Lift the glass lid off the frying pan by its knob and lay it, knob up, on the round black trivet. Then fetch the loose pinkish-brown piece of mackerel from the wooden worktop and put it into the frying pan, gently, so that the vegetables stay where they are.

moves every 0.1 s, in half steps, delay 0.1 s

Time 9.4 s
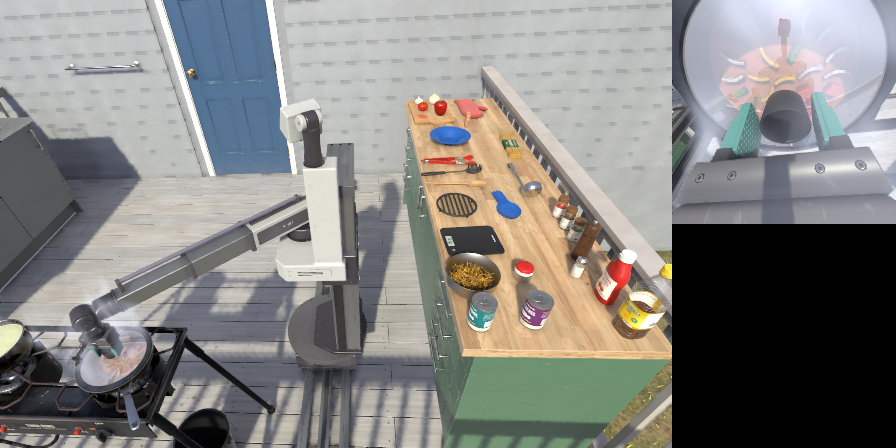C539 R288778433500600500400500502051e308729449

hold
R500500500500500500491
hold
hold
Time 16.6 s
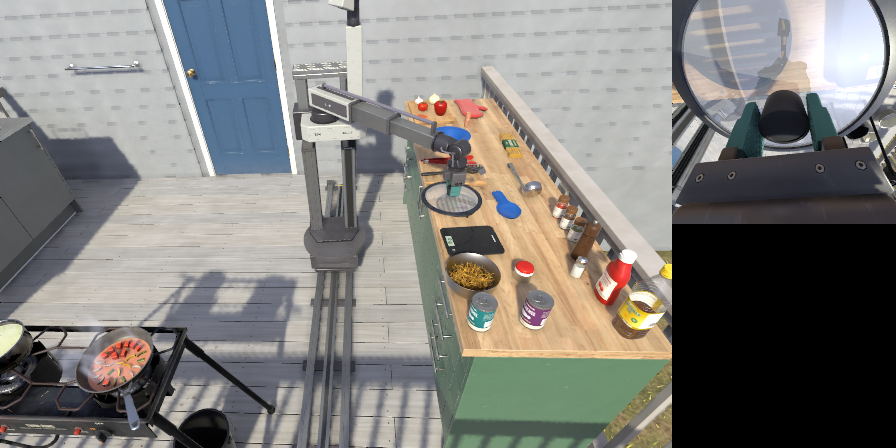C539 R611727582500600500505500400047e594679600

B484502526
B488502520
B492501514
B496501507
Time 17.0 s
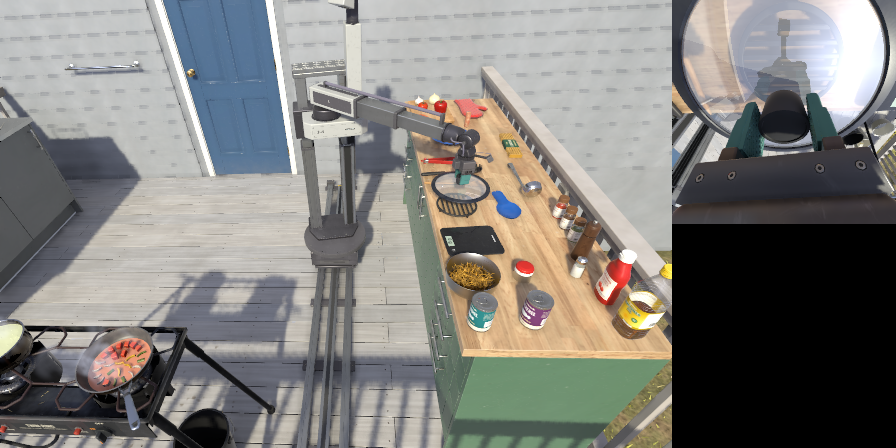C539 R624728600500600500513500401047e606679617

hold
hold
hold
hold
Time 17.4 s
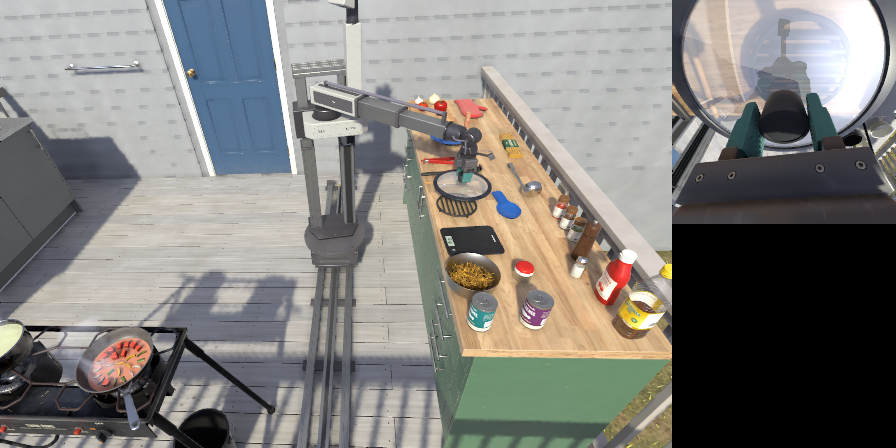C539 R626728603500600500514500401047e608679620

hold
hold
hold
R481496473
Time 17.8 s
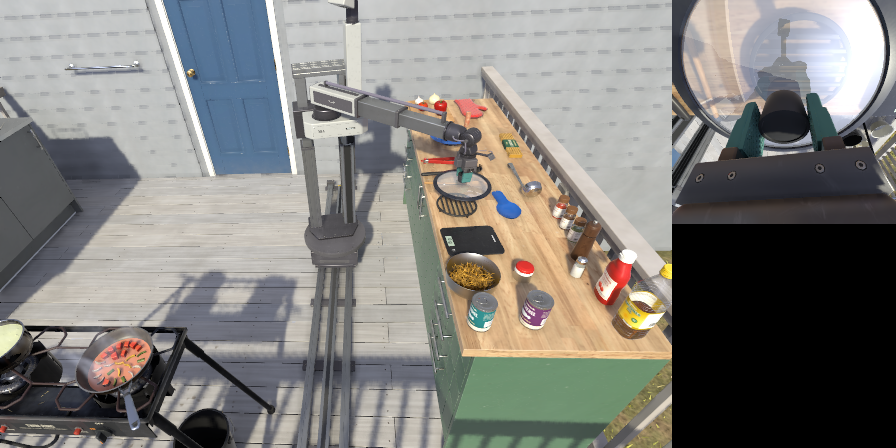C539 R626728603500600500514500401047e608679620

R463496451
R463498451
hold
hold
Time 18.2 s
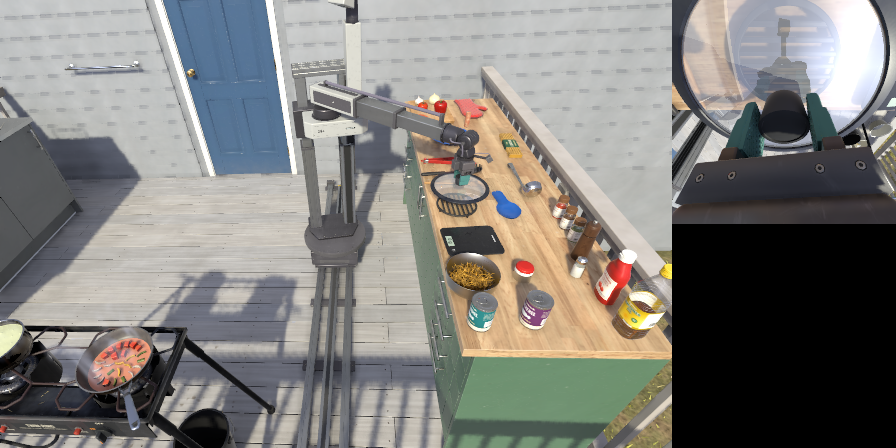C539 R621727596500600500514500401047e603678614

hold
hold
hold
hold
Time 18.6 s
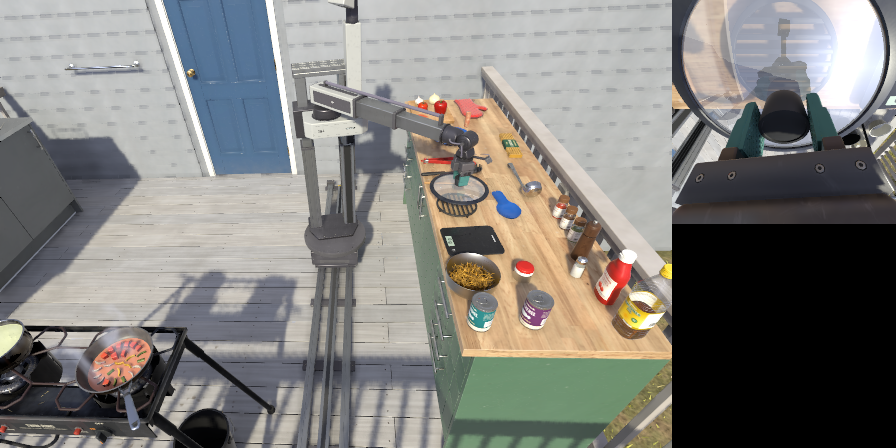C539 R621727596500600500514500401047e603679614

hold
hold
R500502500e500506500
R500514500e500518500
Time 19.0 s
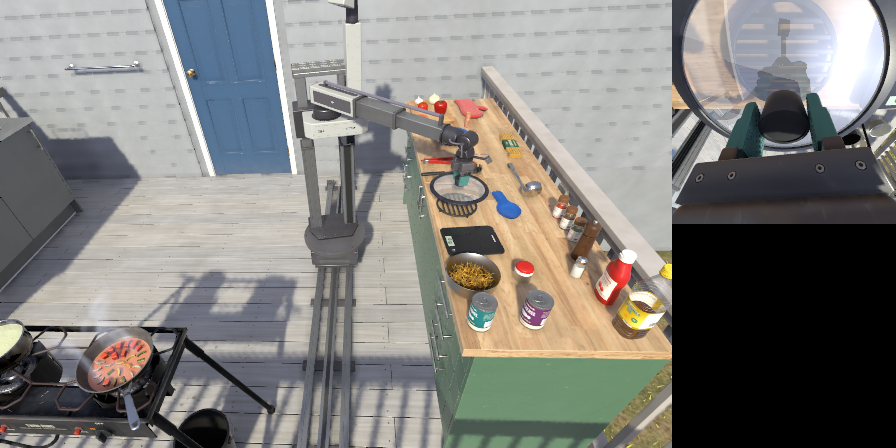C539 R621727596500600500514500401047e603679614

R500532500e500532500
R500550500e500546500
R500564500e500552500
R499562502e500552500
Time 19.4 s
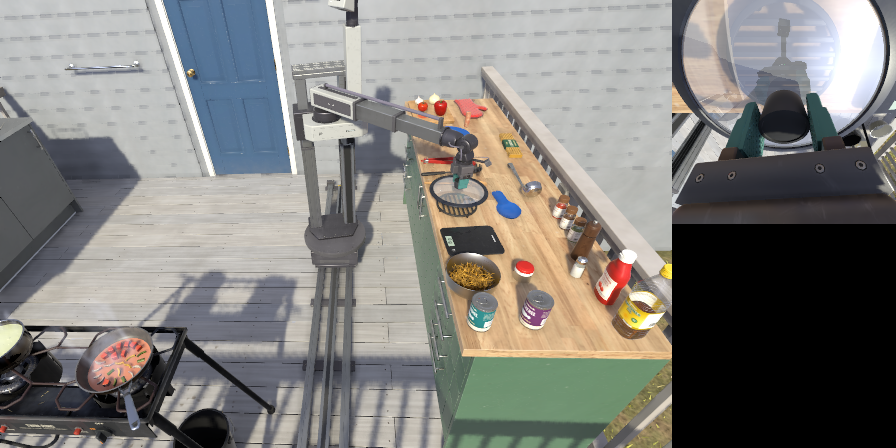C539 R621732596500600500514500401047e603683614

R499562502e500552500
R500562500e500552500
R500562500e500552500
R500554500e500552500
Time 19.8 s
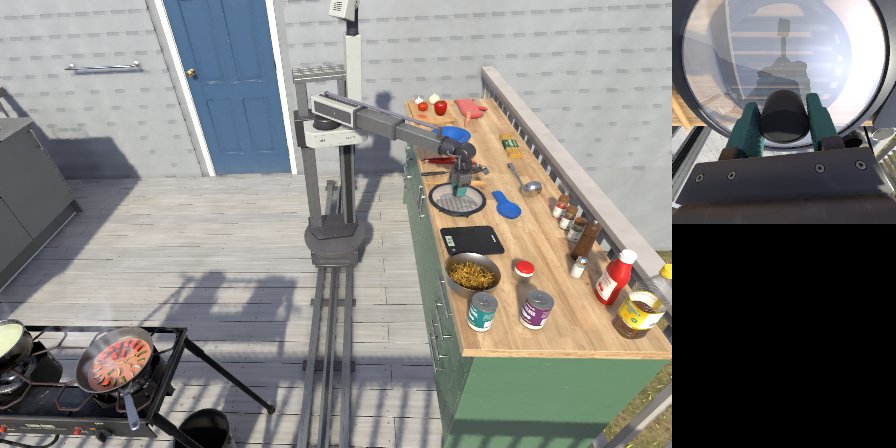C539 R621742596500600500514500401047e603694614

R499542502e500544500
Re500524500
hold
hold
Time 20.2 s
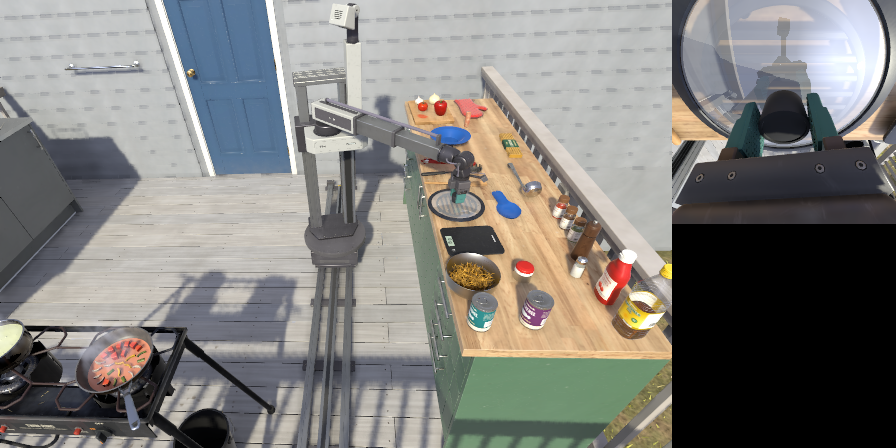C539 R621750596500600500514500401048e603701614

hold
R501502498500500500523
hold
hold
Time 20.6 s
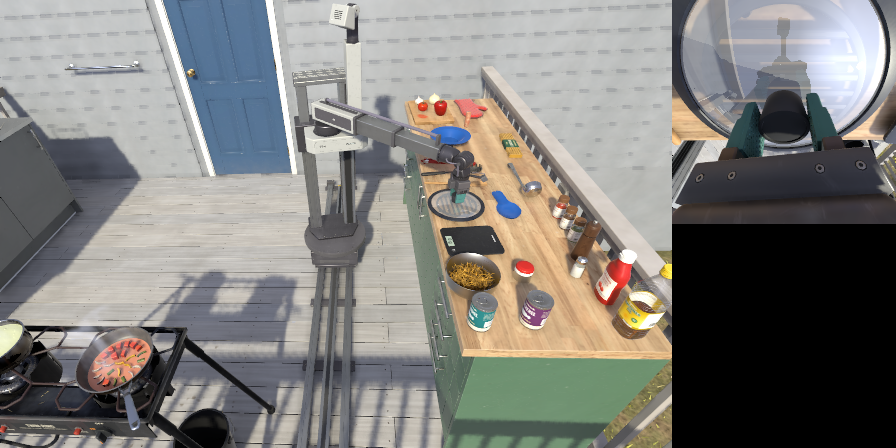C539 R621750596500600500514500401047e603701614

hold
hold
hold
hold
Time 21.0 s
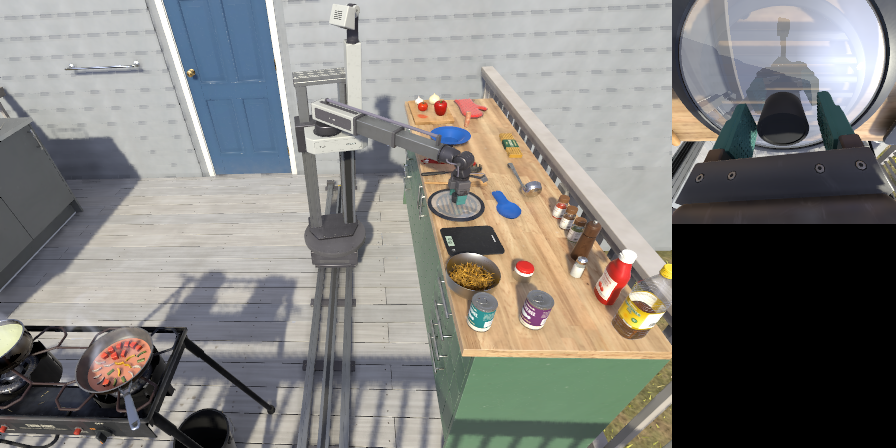C539 R621750596500600500514500401070e603702614

R516500503502502488500
R535498508505502473500
R549494513505502460500
R555488515506504455491
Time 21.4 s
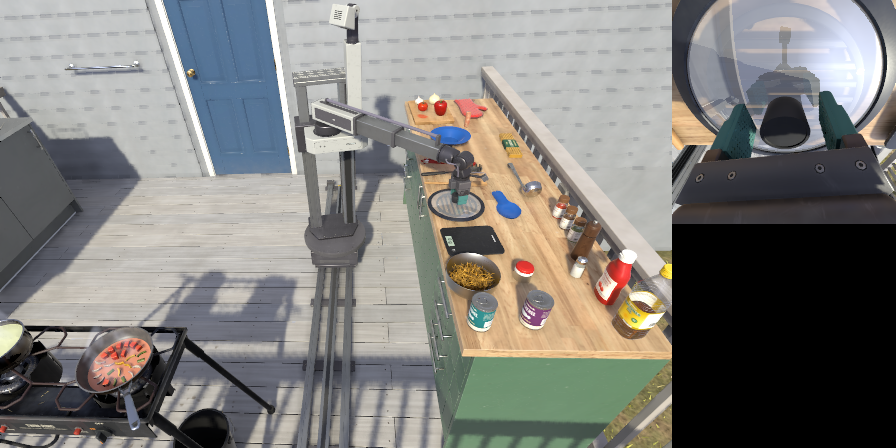C539 R623750596507600501513500401070e602702614

R554482519504504454500
R555476522504504454500
R552470528504504454500
R553466534504506454491
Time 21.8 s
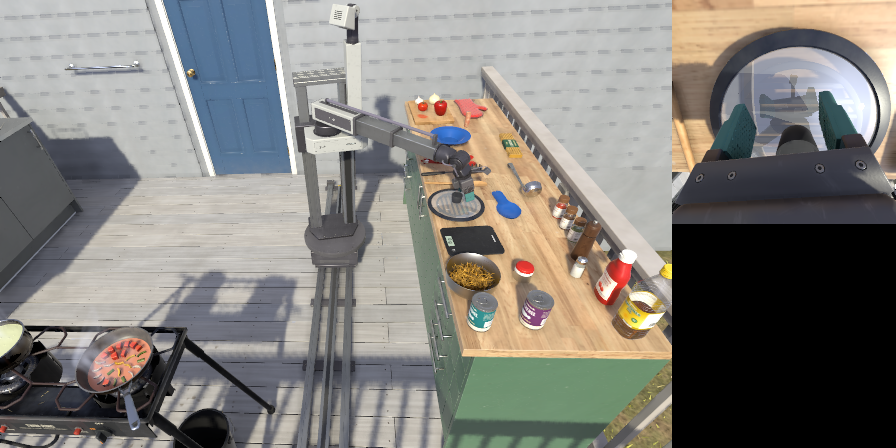C539 R633747600534594503511500401066e599702616

R552460541504506454491
R552456546504506454491
R552450554503506453500
R551446561503508453500
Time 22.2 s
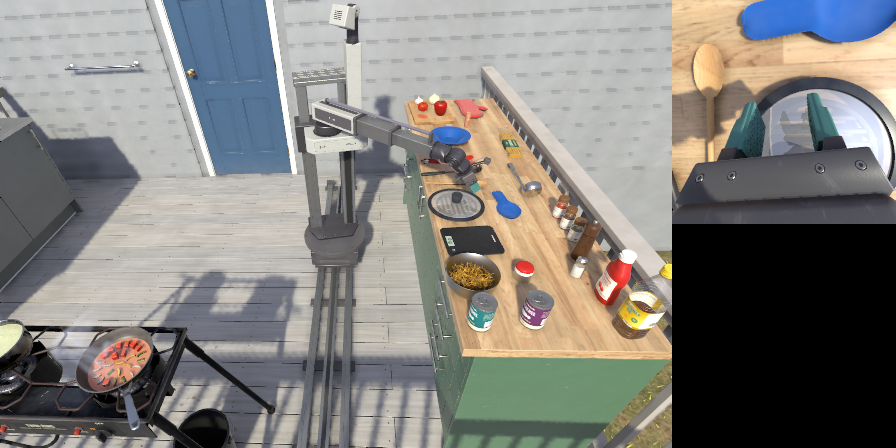C539 R643741607559580504507500400048e596702622

R552442569502508454500
R555440580502508454500
R556438591500508456500
R557436600500508456500
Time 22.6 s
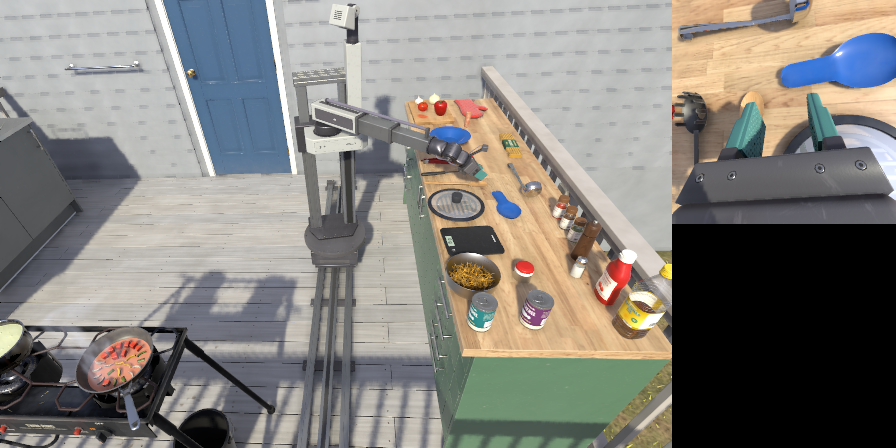C539 R653731619580560501502500400048e595702635

R556436604499510457500
R555440606498508462500
R540456583499506473500
R521474546500502484500
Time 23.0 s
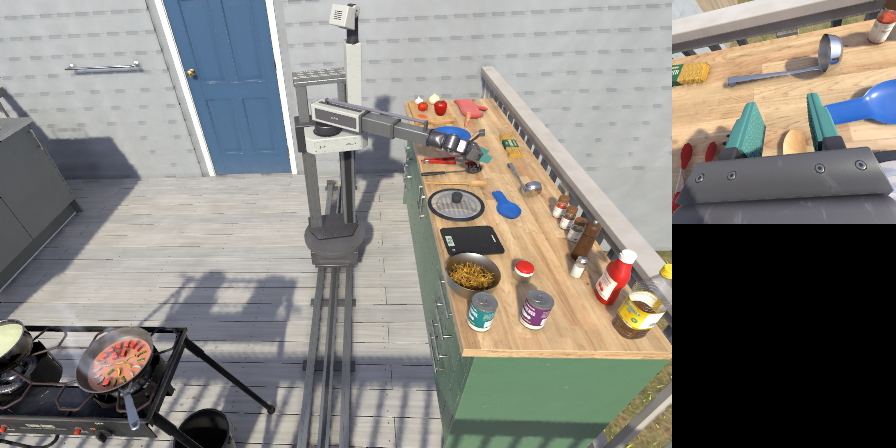C539 R663720637593538496496500400048e598702654

hold
hold
hold
hold
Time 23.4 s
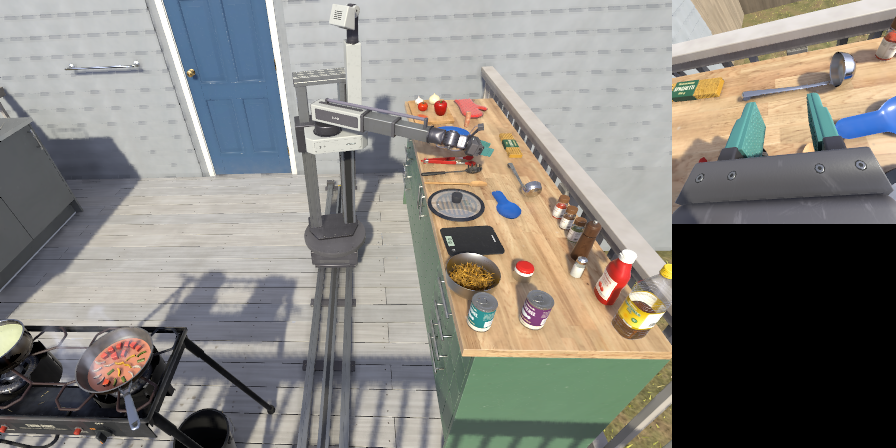C539 R666717643595531495495500400048e599702659

hold
hold
hold
hold
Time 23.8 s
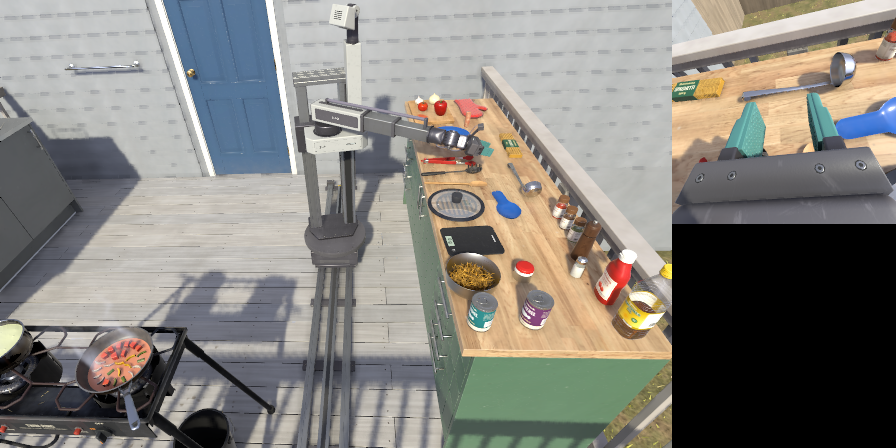C539 R666717643595531496495500400048e599702659

B495500500
B489502500
B480504500
R503500503 B473505500
